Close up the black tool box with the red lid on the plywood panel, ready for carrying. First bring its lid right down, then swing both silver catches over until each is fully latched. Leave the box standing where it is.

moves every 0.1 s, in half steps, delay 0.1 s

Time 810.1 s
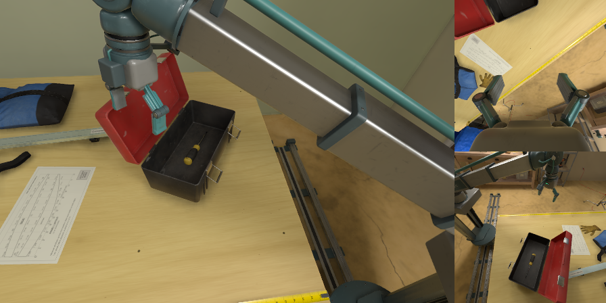C548 R461579357491599493578502438096e488532353

B504488438
B504490448
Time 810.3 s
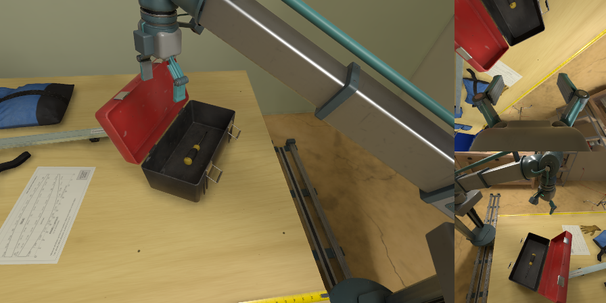C548 R469579380490599493572502431096e495532374

B503493460
B502496474
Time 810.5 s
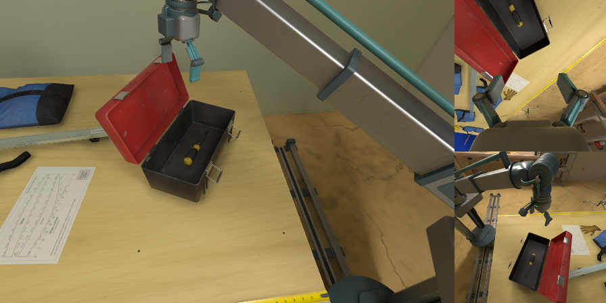C548 R475579395490599494567502426096e501532387

hold
hold
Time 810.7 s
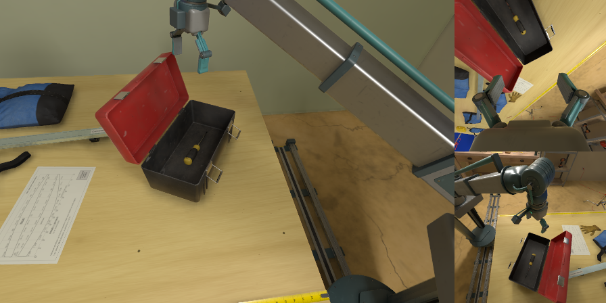C548 R477579400490599494566502425096e503532391

hold
hold
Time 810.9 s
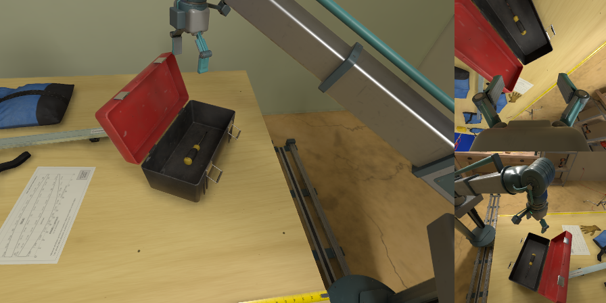C548 R477579399490599495566503425096e503532390

hold
hold
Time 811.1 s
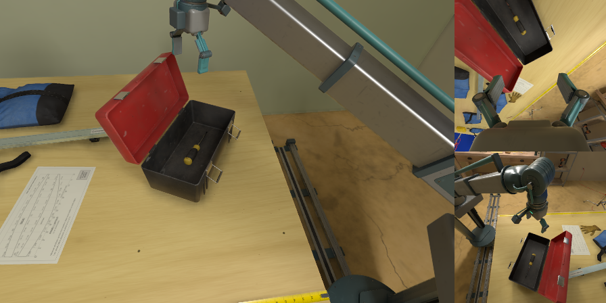C548 R477579399490599495566503425096e503532390

hold
R483508515504494506500
R461516532508486512500
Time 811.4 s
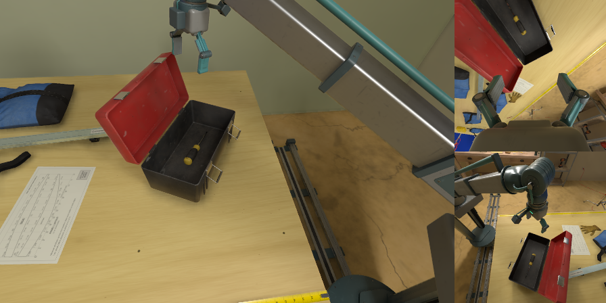C548 R477579399490599495566503425096e502532390

R436528553513478517500
R419534565517474519474
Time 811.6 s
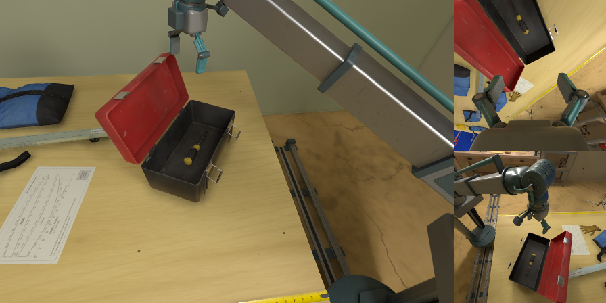C548 R473581402486599497570508429096e500534393

R409540574519472521500
R405544576521470523500
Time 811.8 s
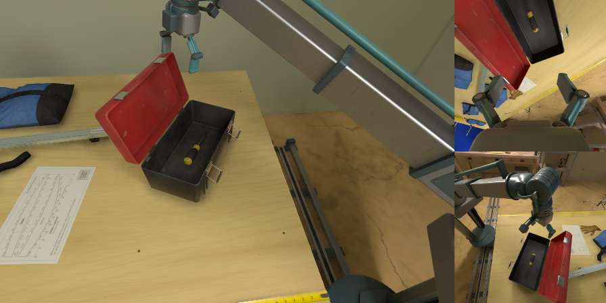C548 R466584408480598501575515435093e496538397

R405548574521470523500
R407550572523470521500
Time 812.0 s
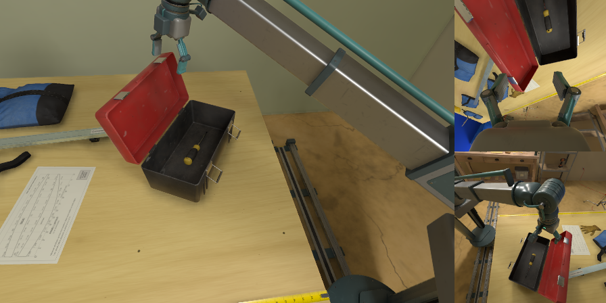C548 R457588415473596504579524443070e491542401

R409556570525472521500
R413560566525474519500
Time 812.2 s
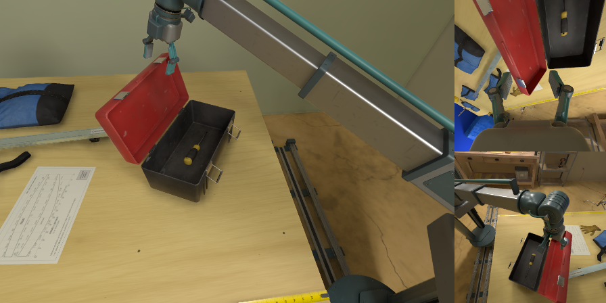C548 R449592421467594508582533453070e487548405

R428558553523476517500
R445552536519482513500
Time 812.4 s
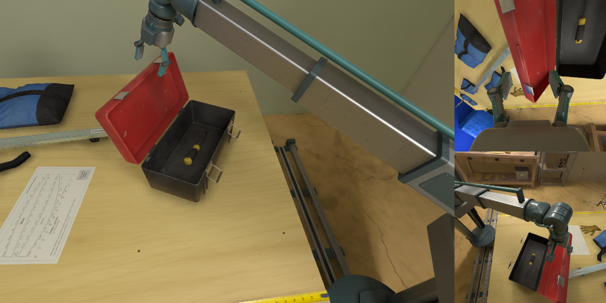C548 R441598427461591512583541462070e483554408

R471532519512488509500
R488516506
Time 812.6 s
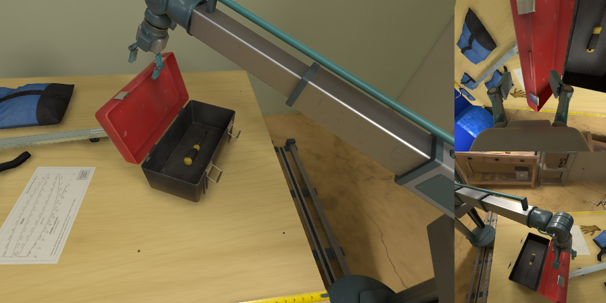C548 R436602430457589514583546469070e481558409

hold
hold
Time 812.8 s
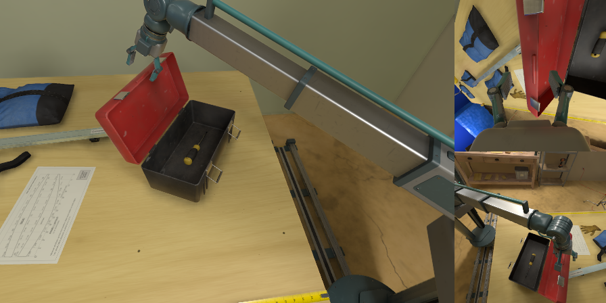C548 R436603430455588515583547471070e482559409

R494516502
R488534506
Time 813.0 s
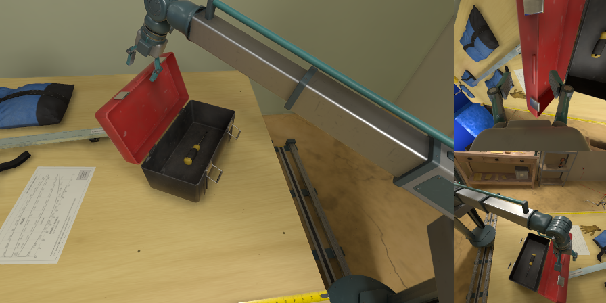C548 R436603430455588515583547471070e482559409

R482552511
R478562511
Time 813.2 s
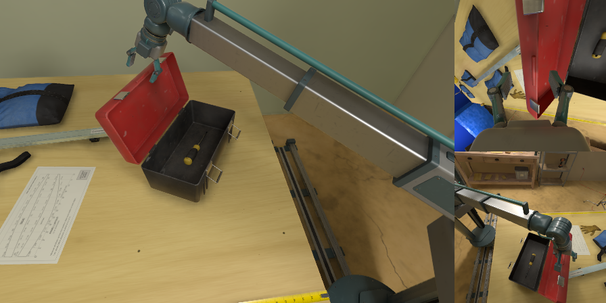C548 R434607431455588515583547471070e480563409

R476566511
R474566511
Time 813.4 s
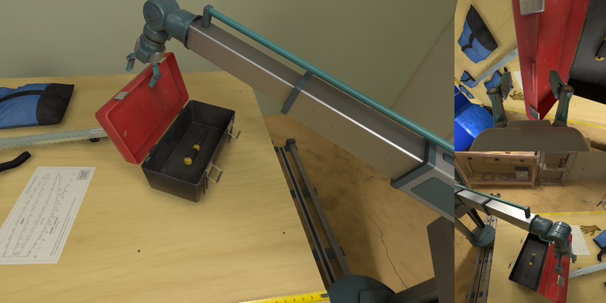C548 R432612432455588515583547471070e478569410

R476556511
R482546507500500502500
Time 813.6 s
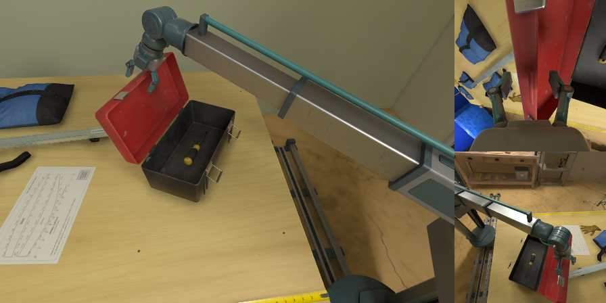C548 R430618433455588515583547471070e476574411

R504524498502500506500
R532506489504500510500
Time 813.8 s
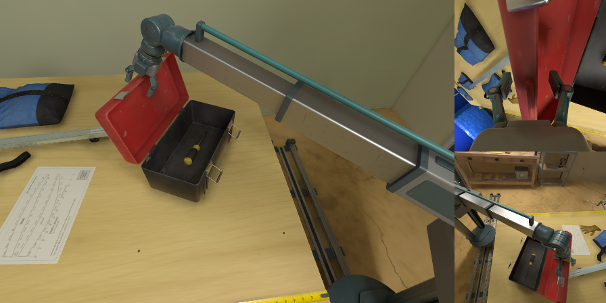C548 R429622433455588515583548471070e476576411

R559486480507500516500
R577474475507500520500
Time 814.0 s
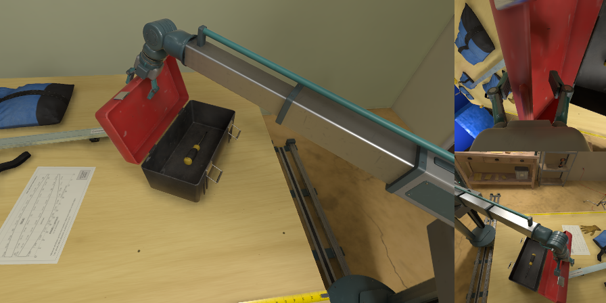C548 R431622432452586517581551472071e482577409

R593470468507500524500
R605470464509500526500
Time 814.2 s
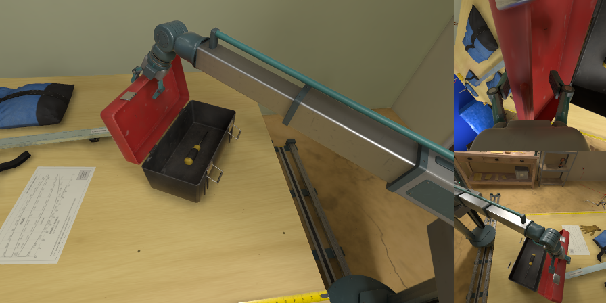C548 R438619430446582518578557473070e492577405

R610476461509500526500
R612482459509500524500
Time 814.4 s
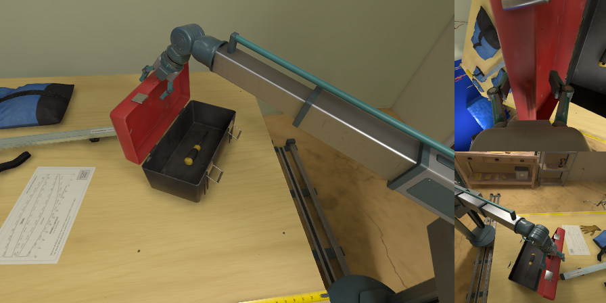C548 R447617427440577521573564475070e506578400

R610494461507500522500
R608510461507500520500
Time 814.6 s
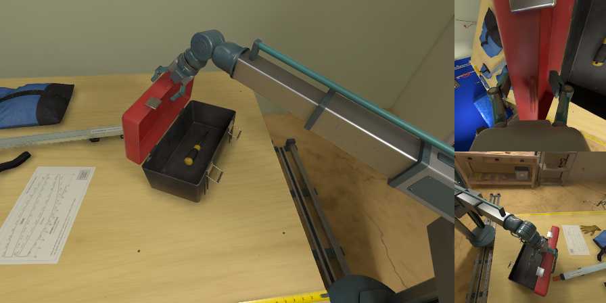C548 R460615423433571523567571477070e518579396

R603530464505500516500
R599546464504500512500
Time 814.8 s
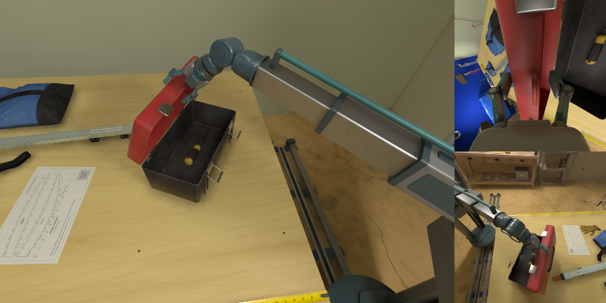C548 R467616420430567524564574478070e529583391

R591562468504502510500
R585574468502500508500
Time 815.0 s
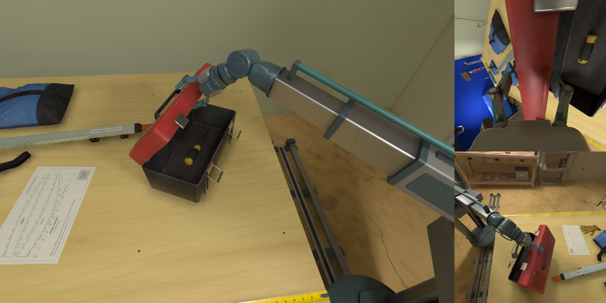C548 R475621417428564525561577479070e539589388

R577588471502500508500
R569598475502500506500
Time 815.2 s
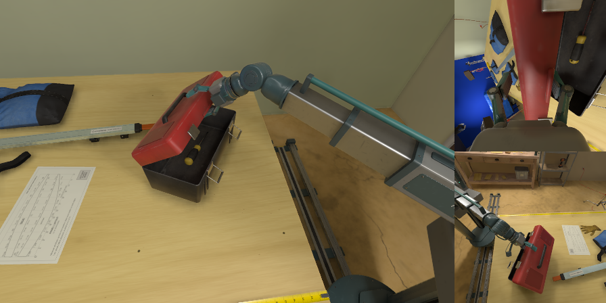C548 R483628415426562525559578480070e547597384

R557596480502500506500
R545586484
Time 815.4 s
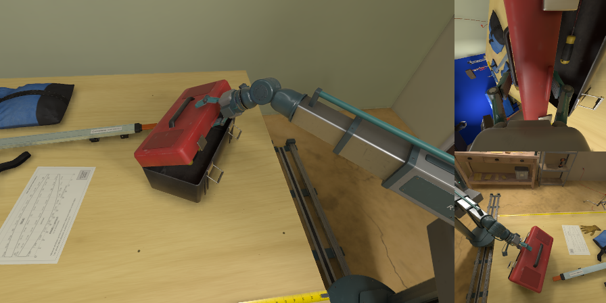C548 R490639412424560526557580480070e553606382

R536570489500500502500
R528556491
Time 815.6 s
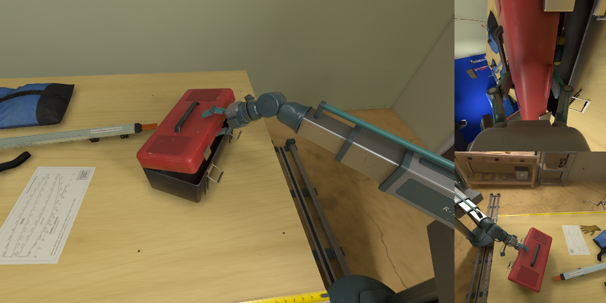C548 R493644411424559526556581481070e556612380

R526540491
R522530491500500500500
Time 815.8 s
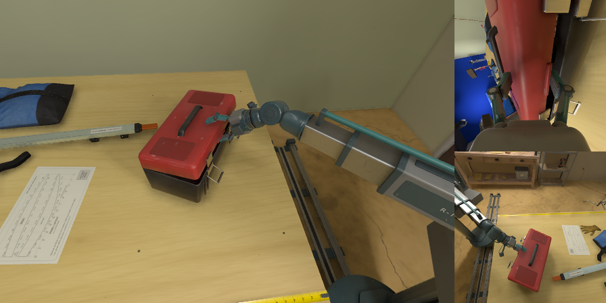C548 R495649410424559526556581481070e559616380

R516534493
R508544498
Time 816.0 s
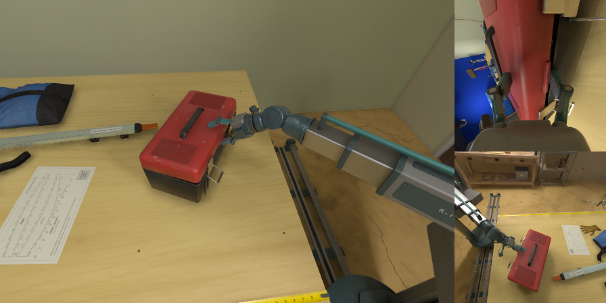C548 R497652410423559526555581481070e560618379

R502542500
R498540500
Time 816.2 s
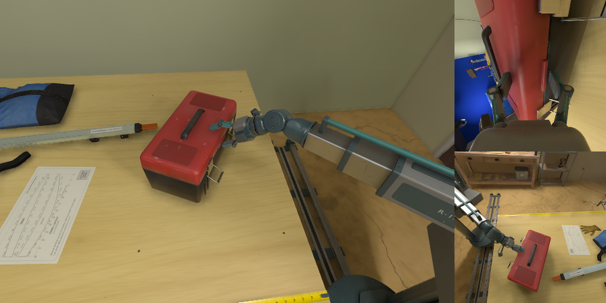C548 R498654409423557527554582481073e561620379

R500536500
R500528500
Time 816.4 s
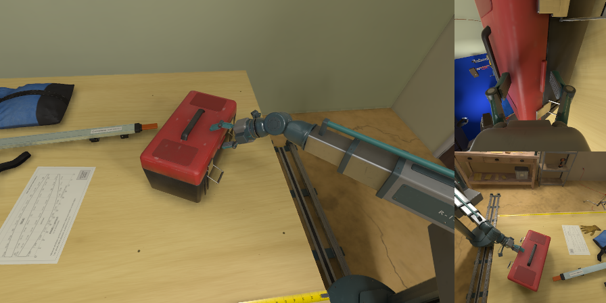C548 R497654409421555527552583482075e561622378

R502508500
R508488498
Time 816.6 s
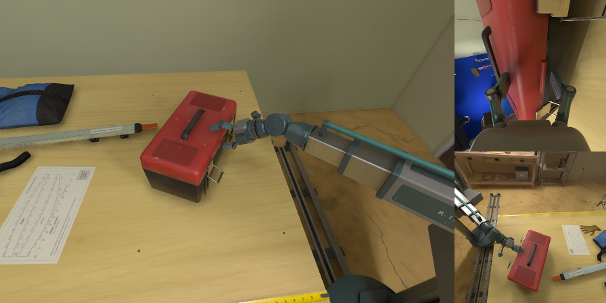C548 R497654409421555528552584482074e561621378

R526478491
R547472482498500494503
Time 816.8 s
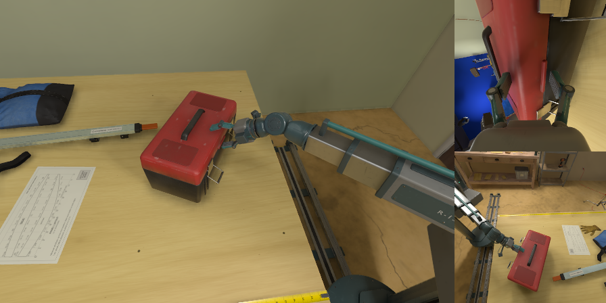C548 R498654409422557527554582481070e562619378

R561474465
R562488451500500502460
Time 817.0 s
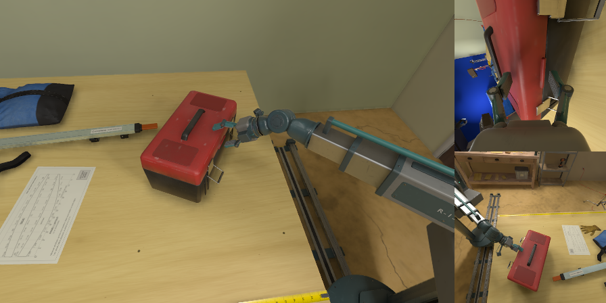C548 R503651408423558527555581481070e567616376

R549520438502500504460
R537552428502500506460
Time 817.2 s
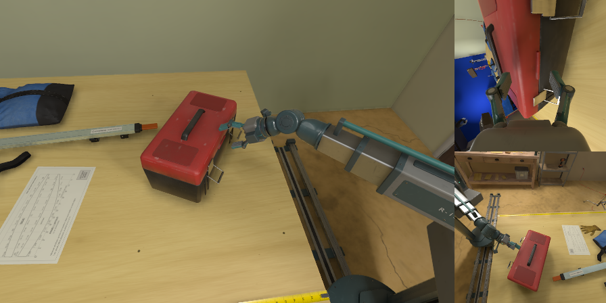C548 R508650403423558527554582481072e573617370

R525580423502500506460
R515594423502500508460
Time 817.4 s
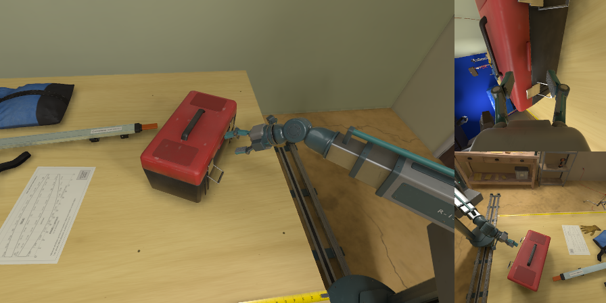C548 R511655397422556527553583482049e576623364

R505598422502500508460
R495594422502500508466
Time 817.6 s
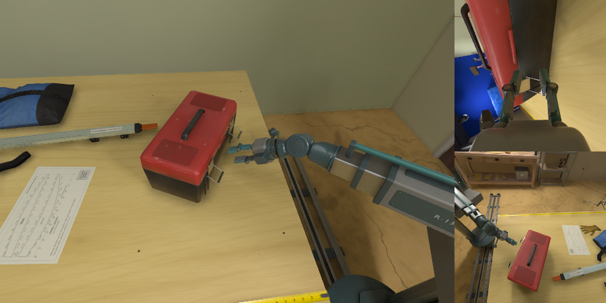C548 R512664390420554528551584482034e578631358

R481574427502500506500
R473550437
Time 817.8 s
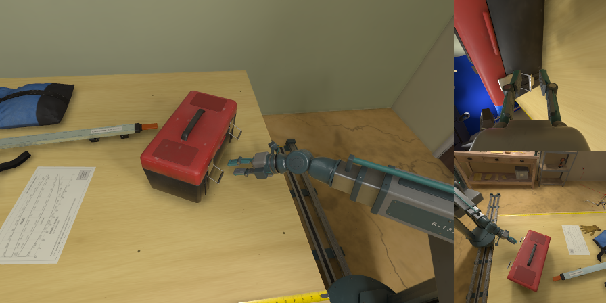C548 R512672383419551528548586483034e578638352

R478526459500500502500
hold
